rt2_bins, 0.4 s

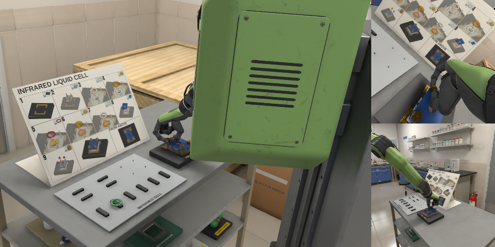R 199 -660 46, -1 1 -100, 92 -39 -1, 1, tips 13 35 107, 24 57 109, 7 45 69, -10 41 62. Base. Camera 135 488 658, 1 -91 -42, -100 -4 7

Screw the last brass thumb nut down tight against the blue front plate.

0 128 128 128 128 128 128 255 129 125 129 126 130 129 128 128 128 128 128 128 128 128 128
